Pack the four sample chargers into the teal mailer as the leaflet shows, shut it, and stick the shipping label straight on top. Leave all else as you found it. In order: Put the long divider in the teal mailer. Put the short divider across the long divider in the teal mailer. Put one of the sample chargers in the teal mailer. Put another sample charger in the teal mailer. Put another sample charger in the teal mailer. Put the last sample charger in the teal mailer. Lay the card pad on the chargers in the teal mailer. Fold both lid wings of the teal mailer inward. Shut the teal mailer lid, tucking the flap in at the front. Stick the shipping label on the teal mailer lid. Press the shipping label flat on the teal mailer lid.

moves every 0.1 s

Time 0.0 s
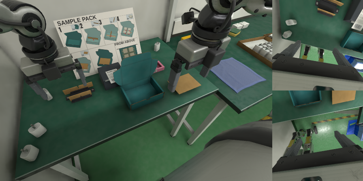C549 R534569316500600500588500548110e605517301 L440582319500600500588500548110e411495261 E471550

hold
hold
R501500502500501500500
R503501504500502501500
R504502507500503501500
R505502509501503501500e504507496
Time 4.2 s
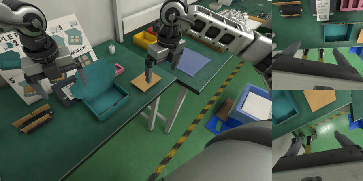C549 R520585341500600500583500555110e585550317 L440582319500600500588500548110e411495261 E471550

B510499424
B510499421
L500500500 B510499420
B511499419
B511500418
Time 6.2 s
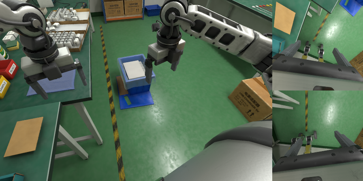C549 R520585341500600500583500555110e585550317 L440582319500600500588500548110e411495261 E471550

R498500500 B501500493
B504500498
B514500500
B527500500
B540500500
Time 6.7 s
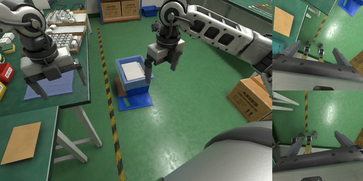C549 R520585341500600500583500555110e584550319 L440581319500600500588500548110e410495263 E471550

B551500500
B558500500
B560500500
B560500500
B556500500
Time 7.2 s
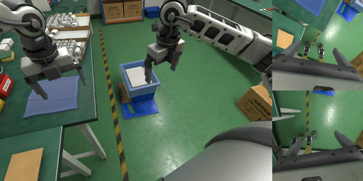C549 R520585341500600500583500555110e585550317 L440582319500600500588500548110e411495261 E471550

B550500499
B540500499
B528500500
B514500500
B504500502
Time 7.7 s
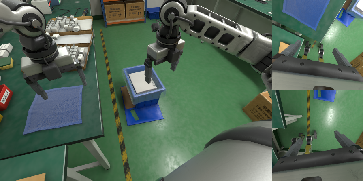C549 R520585340500600500583500555110e585550316 L440582319500600500588500548110e411495261 E471550

B499500508
B499500516
B500500524
L499500500 B500500532
B500500539
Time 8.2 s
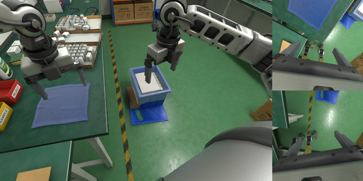C549 R520585341500600500583500555110e585550317 L440582319500600500588500548110e411495261 E471550

R499500500500499500500 L499500499 B501500546
R499500500 B501500553
B500500559
B500500564
B500500569
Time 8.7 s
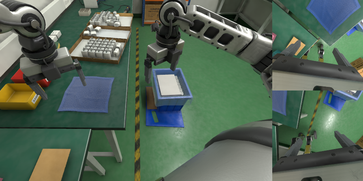C549 R519585341500600500583500556110e585550317 L440582319500600500588500548110e411495261 E471550

R499500500 L499500500 B500500573
B500500576
B500500578
B500500580
B500500581
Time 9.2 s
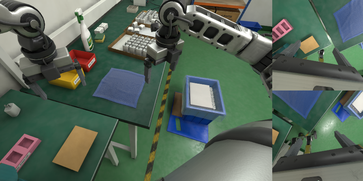C549 R519585341500600500583500556110e581550320 L440582319500600500588500548110e409495258 E471550

B500500581
B500500580
B500500578
B500500575
B500500572
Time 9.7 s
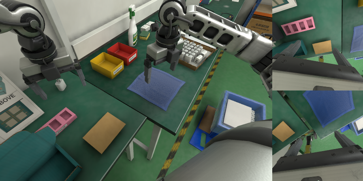C549 R519585341500600500583500556110e584550317 L440582319500600500588500548110e411495261 E471550

B500500568
B500500563
B500500557
B500500551
R501500500 L501500500 B500500544
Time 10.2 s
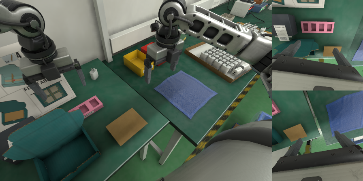C549 R519585341500600500583500556110e584550317 L440582319500600500588500548110e411495261 E471550

B500500537
B500500530
B500500522
B500500514
R501500500 L501500501
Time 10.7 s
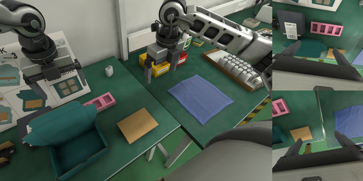C549 R520585341500600500583500556110e584550317 L440582319500600500588500548110e411495261 E471550

hold
hold
hold
hold
E507500
E528501
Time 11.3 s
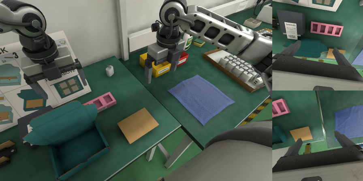C549 R520585340500600500583500555110e585550316 L441582320500600500588500548110e411495262 E472550

E561503
E594504
E617505
E624506
E614505
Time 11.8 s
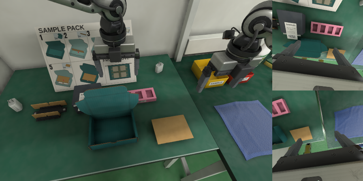C550 R563585322500600500598500517110e613549274 L482581335500600500600500508110e431495294 E495551

E588504
E552502
hold
hold
hold
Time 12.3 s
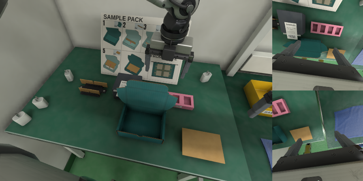C551 R592584292500600500598500480110e621549229 L521581334500600500596500471110e459495314 E517552

hold
hold
hold
L493503503500496500500e493503503
L484507506500490500460e483508507
L474512510500483500460e473513510
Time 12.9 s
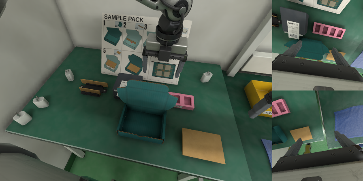C551 R593584291500600500598500480110e621549228 L517583335500600500598500481086e456496315 E517552

L465516513500477500460e467516511
L459520516500474500460e461520510
L456521517500472500461e460522507
L455521517500471500500e460522504
L455520517500471501500e461523501
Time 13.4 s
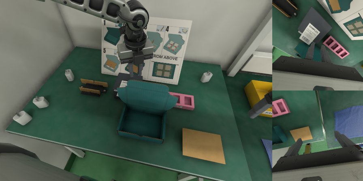C551 R593584291500600500598500480110e621549228 L494594344500600500594500533022e435507319 E517552

L455521517500472501500e464521498
L455521518500472500500e466521496
L455520518501471500500e468519494
L455520517501471500500
L456520517500471500500
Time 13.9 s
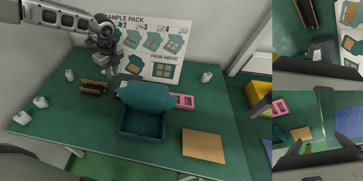C551 R593584291500600500598500480110e621549228 L471604353500600500567500574022e417518317 E517552

L456520518500471500500e478518492
L459521517500473500500e482519493
L463520515500476500500
L473515511500481500500
L482510507500488500500
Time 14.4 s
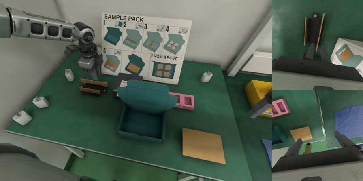C551 R593584291500600500598500480110e621549228 L449615361500600500523500597022e408525313 E517552

L491505504500494500500
hold
hold
hold
hold
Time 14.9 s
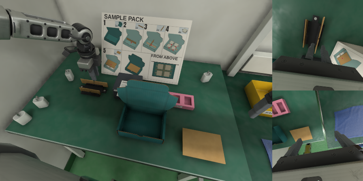C551 R593584291500600500598500480110e621549228 L448616362500600500520500598022e408526313 E517552

L500506500
L501512500
L501518500
L500520501
L500518500
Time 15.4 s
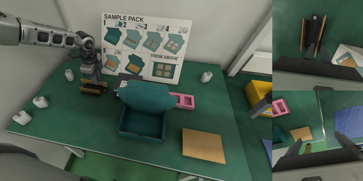C551 R593584291500600500598500480110e621549228 L448624362500600499520501598022e410530314 E517552

L500512500
L500506500
hold
hold
L500500500501500500497
hold
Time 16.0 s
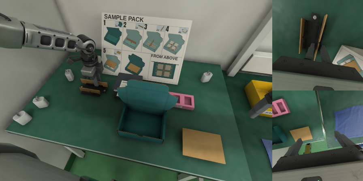C551 R593584291500600500598500480110e621549228 L448627362500600500520500598019e411532315 E517552

L500500500500500500497
hold
L500500500500500500497
hold
L500500500500500500497
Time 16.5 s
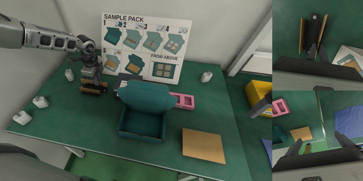C551 R593584291500600500598500480110e621549228 L448627362500600500520500598013e411532315 E517552

hold
L500500500500500500497
hold
L500500500500500500497
hold
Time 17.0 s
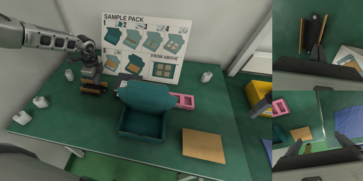C551 R593584291500600500598500480110e621549228 L448627362500600500520500598002e411532315 E517552

hold
hold
L500491500
L500481497500501500507
L500474486501502501500
L501472474502503503500e478484487
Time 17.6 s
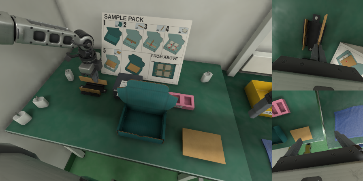C551 R593584291500600500598500480110e621549228 L448621361500600501521499598002e407528313 E517552

L505474462502504502500e476488484
L510480454502504500500
L514487450502503499500
L519491450502501498500
L524495452501500497500
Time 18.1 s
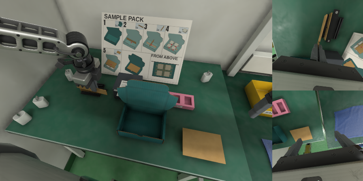C551 R593584291500600500598500480110e621549228 L453609338499600506527494596002e396523304 E517552

L529497454501500496500
L535498457501499497500
L540499462501498498500
L544499468500497499500e539501527
L547499472499497499500e548500528
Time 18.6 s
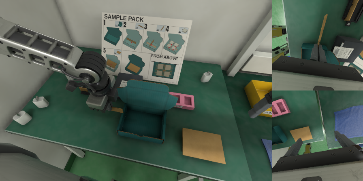C551 R593584291500600500598500480110e621549228 L474608313504600509524491597002e406525312 E517552

L549500478498497500500
L550502482497497501500
L550504487496498502500
L546505491495499502500
L535505494496499501500
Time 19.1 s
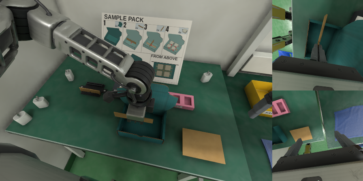C551 R593584291500600500598500480110e621549228 L501610304500600503520497598002e437529322 E517552

L523504497497500500500
L511502499
hold
L500500500500500500500
hold
hold
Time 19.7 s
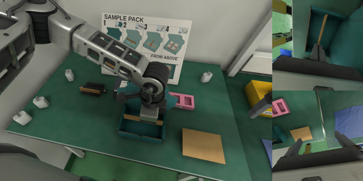C551 R593584291500600500598500480110e621549228 L508611303500600500520500598002e443531323 E517552

L500507503
L500515505e502504500
L500521507
L501523508
L501523507
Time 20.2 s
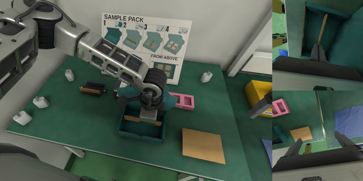C551 R593584291500600500598500480110e621549228 L508619306500600500520500598002e444535323 E517552

L501520505
L501516502
L501512501500500500512
L500506500
hold
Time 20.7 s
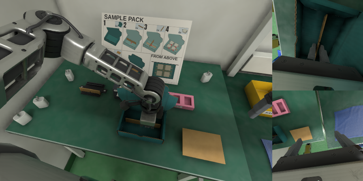C551 R593584291500600500598500480110e621549228 L508627307500600500520500598014e446539322 E517552

hold
hold
hold
hold
hold
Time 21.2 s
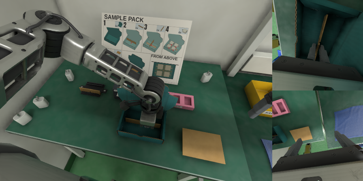C551 R593584291500600500598500480110e621549228 L508627307500600500520500598014e446539322 E517552

hold
hold
hold
R500503508502499500500e500498503 L500492500
R499507518505498500460e500497505 L499482498
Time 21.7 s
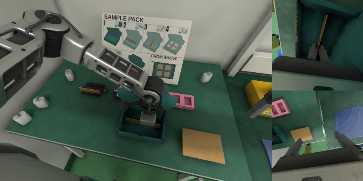C551 R593585293500600501598500480110e621549229 L508626307500600500520500598014e445539322 E517552

R498512531509498500460e498502509 L496472494
R499515542513497500460e494510513 L489467490501500499508
R499517548515496499460 L473474494504500497500
R498519552516496499473 L457484502506500496500
R497519553516496499500 L450491509506499496500
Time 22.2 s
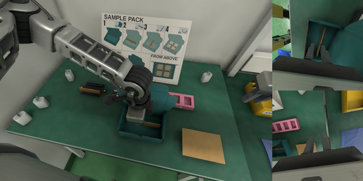C551 R592592313500598521599503486025e617554236 L499613305503600504520495598022e430529322 E517552

R498518553517496499500 L450493515505499496500e440488482
R498518553517496498500 L452495520503499498500
R498519553517496498500 L453497525502499499500
R498519553517496498500 L455500529
R498518552516496497500 L457502533499500502500
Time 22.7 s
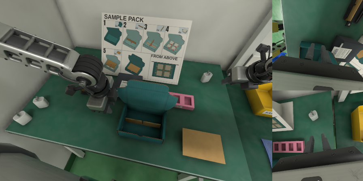C551 R590603345499585552600504496025e610562247 L470609317509599512517487598022e400525308 E517552

R498517550515497497500 L460504536498500505500
R499515545515497498500e484505520 L462505539498500507500
R499511534512498498500e490498516 L463507540498500508500e496503497
R500506522508499499500e494495512 L464508540497501510500
R499503511e497497507 L466509538497501511500
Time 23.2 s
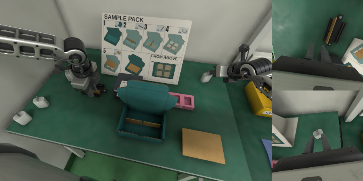C551 R589610366499571570600500501025e602563257 L449613338496600507519494598022e395526303 E517552

L470509535498501510500
R500501500 L477507526498500508500
L484504517499500506500
L493502508
L498501502
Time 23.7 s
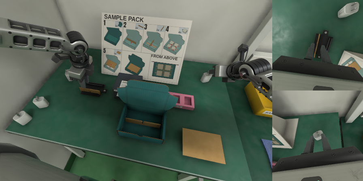C551 R589611367499571570600500501025e602563257 L438616350483599503520500598022e399526307 E517552

hold
R500500500
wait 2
L499505500
L498512501
L497518501
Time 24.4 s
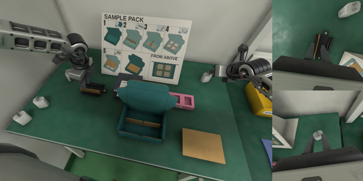C551 R589611367499571570600500501025e602563257 L437618350483598504520500598022e400527308 E517552

L497520501
L497517500
L498512500
L499506500
hold
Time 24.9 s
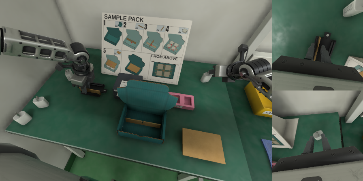C551 R589611367499571570600500501025e602563257 L436626351483598504520500598022e401531309 E517552

L500500500
L500500500500500500496
hold
L500500500500500500496
hold
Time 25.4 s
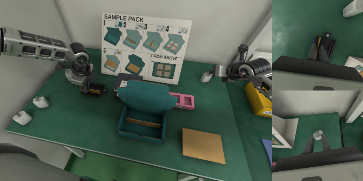C551 R589611367499571570600500501025e602563257 L436626351483598504520500598014e401531309 E517552

L500500500500500500496
hold
L500500500500500500497
hold
L500500500500500500497
